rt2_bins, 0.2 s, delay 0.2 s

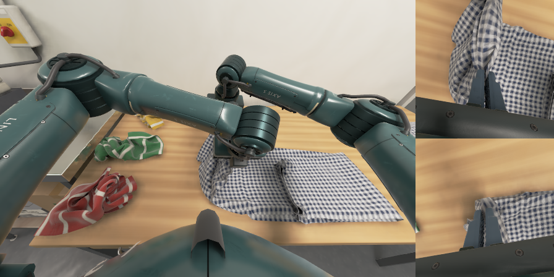R 540 -46 956, 26 6 -96, 1 -100 -6, 5. L 388 -63 955, 49 6 -87, 2 -100 -5, 4. Base. Head 0 43. Camera 112 1 1280, 73 0 -68, 0 -100 0

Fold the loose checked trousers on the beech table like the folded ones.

0 128 128 128 128 128 128 245 128 128 128 128 128 128 255 128 102 128 128 128
